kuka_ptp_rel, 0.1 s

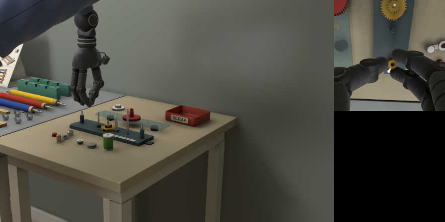R joints 122 21 -113 111 -70 24 -11, 681 -17 99, -1 0 -100, -99 -15 1, 3, tips 0 -13 175, 15 12 177, -15 12 177. Torso joints 548. Base. Camera -244 -1187 506, 72 64 -29, 67 -74 2

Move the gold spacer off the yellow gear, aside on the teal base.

PTP_REL {A1 -0.51, A2 -0.44, A3 -0.09, A4 -0.03, A5 0.35, A6 -0.53, A7 0.45}
GRIP(0.0)
SET_torso({t1 1.5})
